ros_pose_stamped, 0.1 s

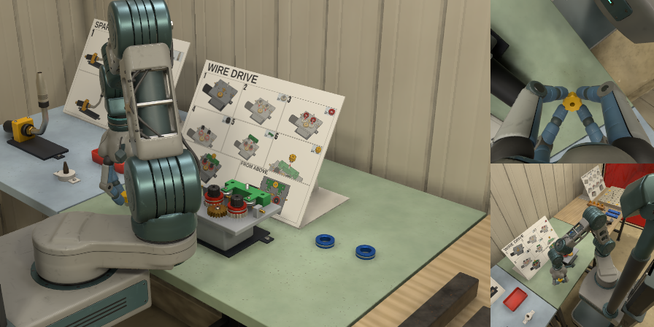R 304 191 906, 0 1 -100, -13 99 1, 28, tips 0 -23 156, 23 0 157, 0 24 157, -24 0 157. Base. Camera -474 -1022 1631, 62 66 -42, 73 -68 -1
pose: {position: {x: 0.3040, y: 0.1905, z: 0.9062}, orientation: {x: -0.065, y: 0.998, z: 0.004, w: 0.001}}
gripper: {position: 0.0281}
thumb: {thumb_x: 0.0000, thumb_y: -0.0229, thumb_z: 0.1565}
index: {index_x: 0.0230, index_y: 0.0000, index_z: 0.1572}
middle: {middle_x: 0.0000, middle_y: 0.0242, middle_z: 0.1568}
ring: {ring_x: -0.0240, ring_y: 0.0000, ring_z: 0.1570}
base: {forward: 0.0000, left: 0.0000, turn_left: 0.000}

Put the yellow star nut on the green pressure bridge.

pose: {position: {x: 0.3377, y: 0.1618, z: 0.9331}, orientation: {x: -0.195, y: 0.981, z: 0.003, w: 0.004}}
gripper: {position: 0.0133}
thumb: {thumb_x: 0.0000, thumb_y: -0.0102, thumb_z: 0.1506}
index: {index_x: 0.0003, index_y: 0.0000, index_z: 0.1450}
middle: {middle_x: 0.0000, middle_y: 0.0024, middle_z: 0.1456}
ring: {ring_x: -0.0020, ring_y: 0.0000, ring_z: 0.1459}
base: {forward: 0.0001, left: 0.0000, turn_left: 0.000}
